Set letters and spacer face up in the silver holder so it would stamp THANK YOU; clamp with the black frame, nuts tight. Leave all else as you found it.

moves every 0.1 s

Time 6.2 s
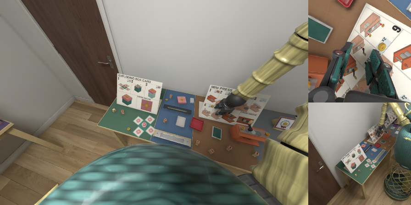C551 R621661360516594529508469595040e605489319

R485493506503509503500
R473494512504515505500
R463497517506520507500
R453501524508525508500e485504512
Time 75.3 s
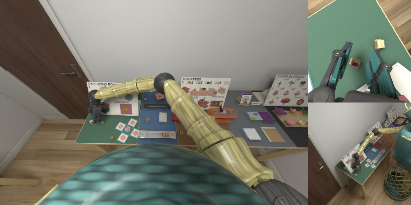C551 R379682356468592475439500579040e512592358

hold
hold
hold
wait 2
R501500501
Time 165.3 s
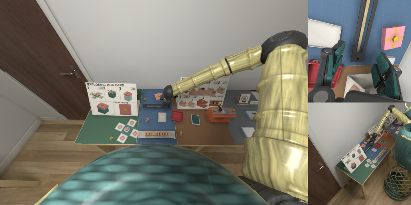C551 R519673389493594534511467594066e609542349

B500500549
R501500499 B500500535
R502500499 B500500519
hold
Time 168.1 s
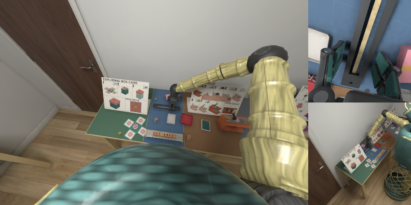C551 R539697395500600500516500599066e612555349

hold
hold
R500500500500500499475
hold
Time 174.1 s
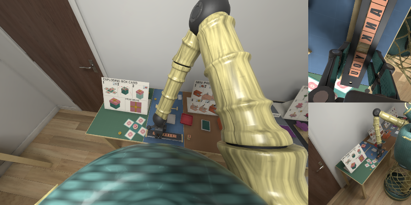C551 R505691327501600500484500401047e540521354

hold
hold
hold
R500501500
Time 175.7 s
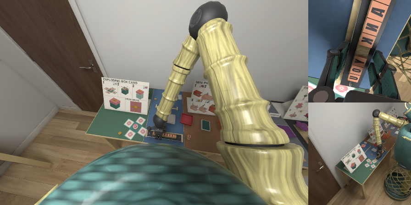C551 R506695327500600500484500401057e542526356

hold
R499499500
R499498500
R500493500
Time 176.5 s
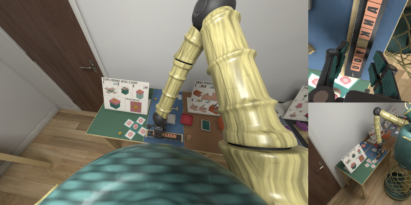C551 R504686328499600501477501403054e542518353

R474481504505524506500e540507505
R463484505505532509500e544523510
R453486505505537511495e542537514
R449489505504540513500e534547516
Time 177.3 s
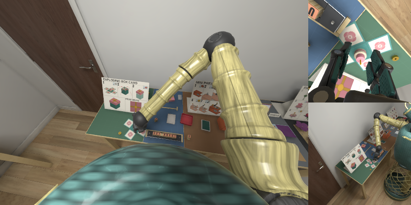C551 R466677332482596520403487479043e564547362

R456502501493541510497e492550508
R457504500492541509500e487550506
R458506499491541507500e483546505
R459507499490541505500e476544502
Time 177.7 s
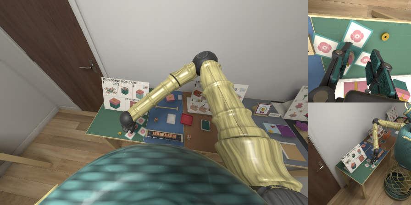C551 R448679332483597518412477541040e558568365

R457508498489540503500e471543500
R456511498488539499500e464540498
R456513499488538496500e459535496
R461515499490533495500e460531494
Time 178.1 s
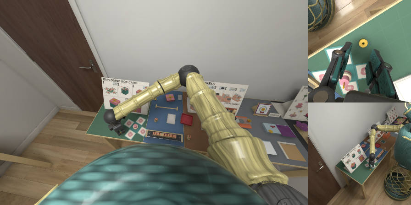C551 R429684332494600506450491586040e543585364

R468515498492527495500e465526493
R480514498495520496500e477520494
R491512500497513498500
R497507500499506500500
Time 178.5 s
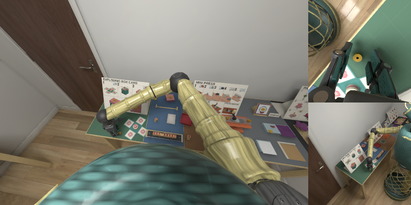C551 R422690332500600500474501597040e532594362

hold
hold
hold
R500506500
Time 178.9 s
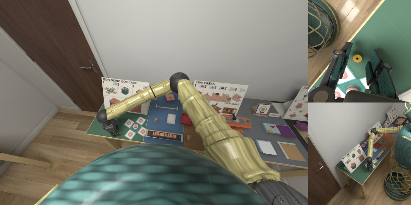C551 R422690332500600500475500597040e532594362

R501512500
R500515499
R500515499e498510498
R500513500e499511498
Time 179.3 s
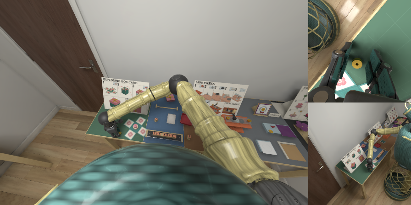C551 R422696331500600500474500597040e532597361

R501510500e498508498
R500505500
hold
hold
hold
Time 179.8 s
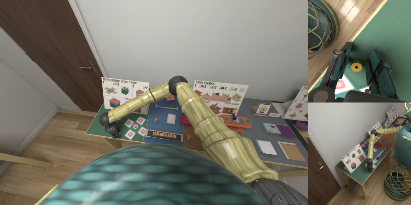C551 R422698331500600500474500597040e531599361

R500500500500500500476
hold
hold
hold
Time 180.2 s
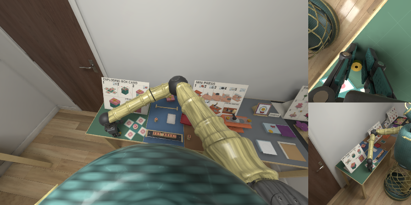C551 R422698331500600500474500597022e531599361

hold
R500499500500500500494
hold
hold
hold
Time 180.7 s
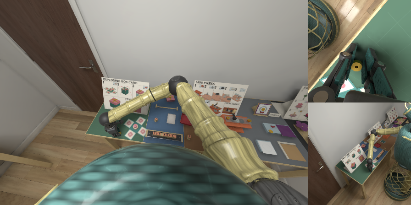C551 R422698331500600500474500597021e531599361

R500493500
R501485500500499500500
R507476499502496502500e512484505
R516472497504492504500e524480507
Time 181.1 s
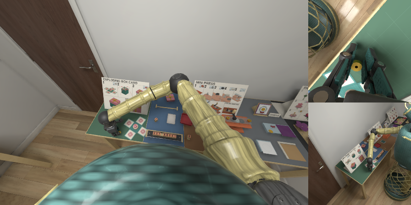C551 R423692331498600501472498596021e534595362

R533474495508486508500e540476508
R548479493512480511500e558474508
R559486491512478510500e564477504
R564490490510478506500e563477500
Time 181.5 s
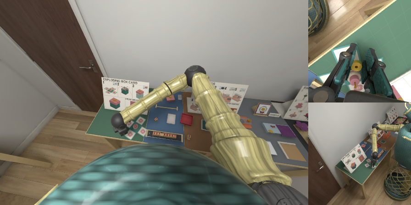C551 R442683328482597515449478583021e556584365

R565494490504479499500e554472497
R564496490498481491500e541464497
R561497492493484486500
R555498493491486483500e517465496
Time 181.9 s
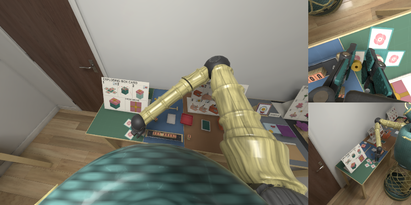C551 R470680324486599510426483565021e576570363

R539504495492489486500
R523513497494493491500
R510517500496496495500
R503515501
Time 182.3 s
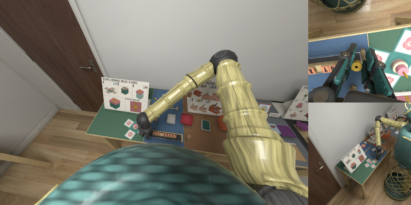C551 R482684322499600500417499556021e578565362

R499508500500500499500
hold
hold
hold
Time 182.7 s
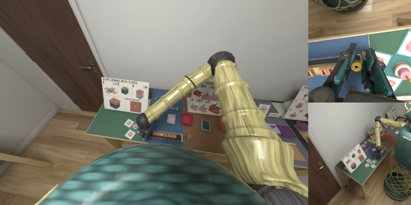C551 R482687322500600500417500556021e577567363

R500500501
R501501502
R502501503
R503501504e506502499
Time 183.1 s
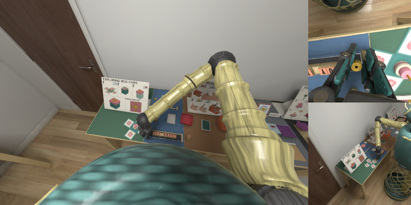C551 R483687323500600500417500556021e577567363

R503501504
R503501504
R503502504
R502502504
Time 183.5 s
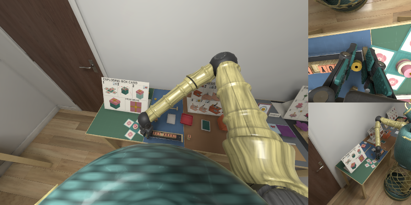C551 R484688325500600500417500556021e579567362

R502502503
R501503501
R500503501500504500500
R498503502500512500500e503511499
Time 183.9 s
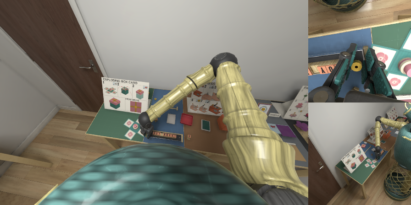C551 R484689326500600500420500560021e580568362

R497503502500517500500
R498503502500518500500
R498502502500518500500
R497502502500518500500
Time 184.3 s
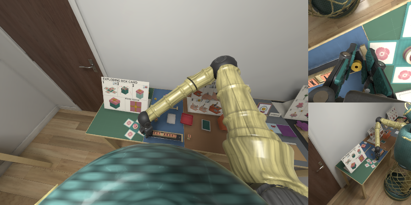C551 R483689327500600500439500580021e581571362

R498502502500517500500e508515498
R499502502500516500500
R499502501500511500500
R499501500501505500500
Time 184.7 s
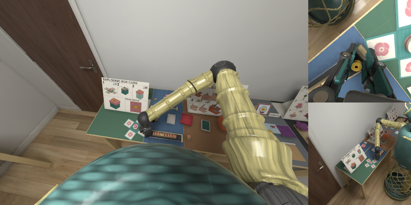C551 R483691328500600500456500590021e583577361

hold
hold
R499500502500515500500
R498500505500532500500e511516497
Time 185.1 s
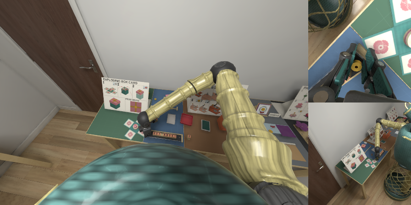C551 R482691329501600500472500596021e584578361

R498500507500543501500e515524494
R500500508500549501500e517524493
R501501508500551500500e517523493
R503501508500551500500e517525491
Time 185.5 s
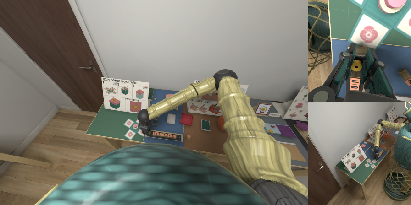C551 R483691332500600500543500590021e590588358

R504500507501552500500e518523491
R506500506501551500500e518523490
R506501504500546500500e516519491
R505501503500535500510e512516492
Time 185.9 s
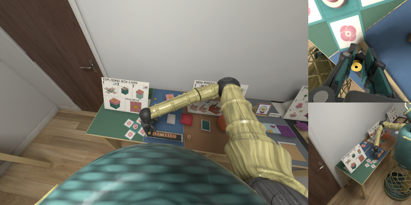C551 R485691335500600500592500540021e598597354

R500501500500505500506e502502499
R496501497500475500500e490488506
R493499496501456500500e484479510
R493499494500448500500e482478510
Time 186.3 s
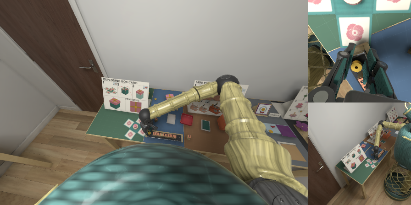C551 R484692333500600500568500573027e596594356

R495499492500445500500e482478509
R497499492500445500500e483475509
R498500491500445500500e482475508
R499499490500445500500e483474507
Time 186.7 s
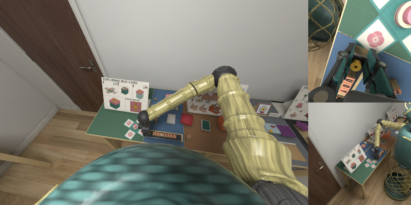C551 R482692329500600500492500600028e588584360

R502499490500445500500e484475505
R504500492499446499500e486475505
R505500494499452499500
R504500495500463500489e490482503
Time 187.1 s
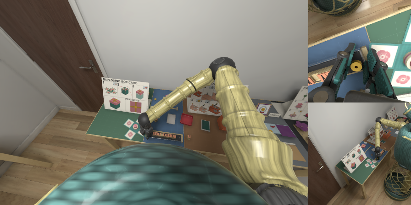C551 R484692326500600500426500567028e581573362

R500498499500493500500e500497501
R497500502500525500500
R495500506500544500500e513523497
R495500508500553500500e517526496
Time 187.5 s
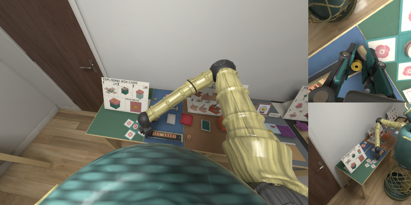C551 R483691328501600500457500590023e583576361

R497500509500555500493e517528494
R499500509501556500504e518528493
R501500509501556501500e518525492
R502500509501555501500e518525491
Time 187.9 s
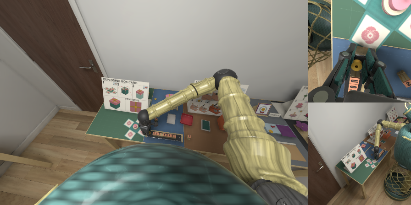C551 R482691331500600500529500596023e590587358

R504501508500555500500e519526490
R506501507500554500500e518523490
R506500505500549500500e516521490
R505500503501537500510e512516492
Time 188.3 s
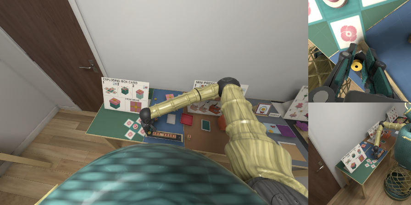C551 R485691334500600500591500540023e598597354

R501500500501506500505e502504498
R496500497500475500500
R493500496500456500500e484479510
R493500494500448499500e481477511
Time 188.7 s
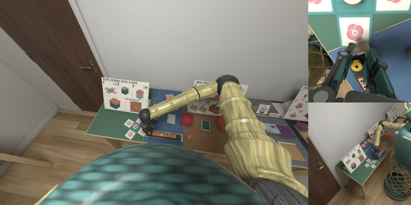C551 R484692333500600500568500573028e596594356

R495500492500446499500e481478510
R496499491500445500500e482476509
R498499491499445500500e484474508
R500499491499445500500e485473507
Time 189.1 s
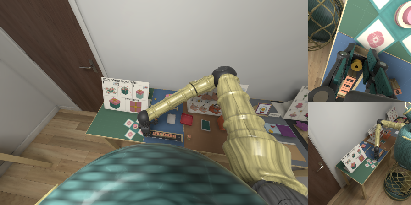C551 R482691330500600500492500600028e588584360

R502500491500445500500e484473506
R504500491500446500500e484473505
R505499493500452500500e486477503
R505500495500461500500e490481502
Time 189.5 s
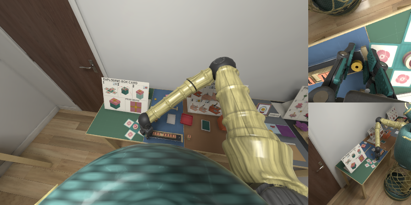C551 R484692326500600501426499567028e581573362

R503499498499477500500e494489502
hold
R499500500500499500500
hold
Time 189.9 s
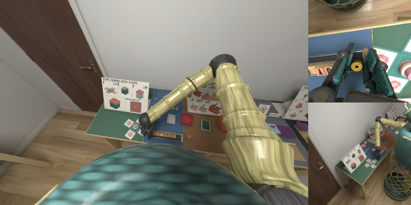C551 R484692326500600500417500556028e580570362

hold
R498499502500517500488e506510499
R496500504500535500500
R495500506500546500500e513523497
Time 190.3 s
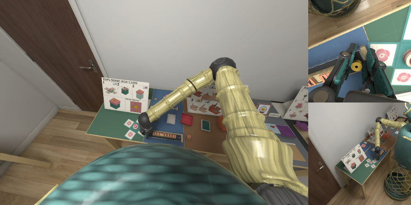C551 R483692327500600500441500580023e581573362

R496501508500552500500e514528495
R497501509500555500500e515528494
R499501509501555500500e517525494
R501501509501555500504e518527492
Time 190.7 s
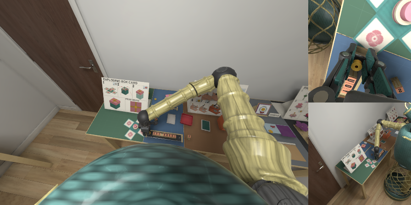C551 R482692331500600500519500598022e588585359

R503501509500555500500e519526491
R504501508500555500504e519524491
R506500506501554500500e519523490
R506500505501549500500e518523489
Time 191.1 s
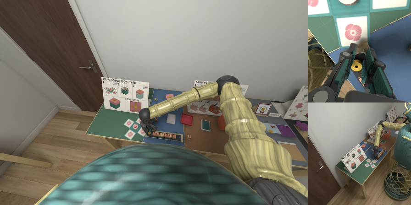C551 R484691334500600500585500553021e596595355

R505500503501537500510e513516492
R501501500500507500506e502502499
R496501498500476500500e491488506
R493500496500456500500e484482509
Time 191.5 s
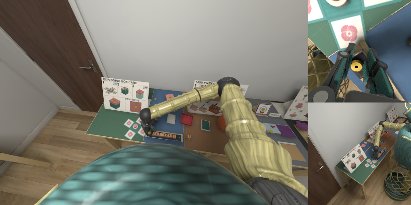C551 R484692334500600500582500557028e598597354

R493499494500448500500e481478510
R495499492500445500500e481476510
R496499491500445500500e480476509
R498500490500445500500e481475508
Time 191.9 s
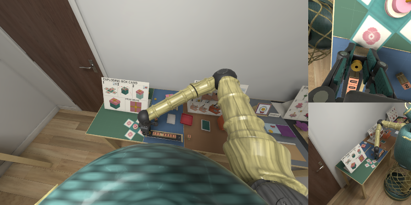C551 R482692330500600500514500599028e589587359

R500499491500445500500e482473507
R502499491500445500500e484473506
R504499492500447500500e486476504
R505500493500452500500e488477504
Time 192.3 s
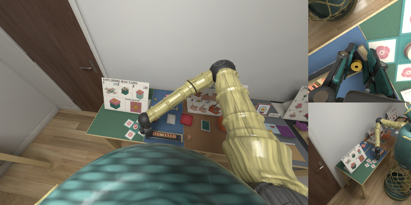C551 R483693327500600501437499578028e583577361

R504500495499463500489e490482502
R501499499499493500500e499496501
R497499503500525500500e506513498
R495499506500544500500e511521497
